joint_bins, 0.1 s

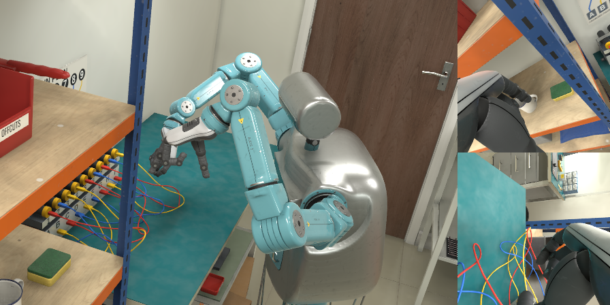R joints -32 122 33 114 -35 25 79, 522 -217 972, 58 10 -81, -18 98 -1, 27, tips 16 18 107, 16 75 108, 6 44 74. L joints 130 49 -59 91 85 -115 39, 475 300 1272, 0 0 -100, -100 0 0, 72, tips 15 12 123, 16 -105 124, 6 -44 74. Torso joints 231. Base. Camera 565 1471 1938, -14 -88 -46, -99 9 14

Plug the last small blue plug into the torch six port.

130 122 130 134 129 139 119 73 128 128 128 128 128 128 128 128 128 128 128 128 128 128 128 128 191 128 128 128 128 128 128 128 128 128 128 128 128 128
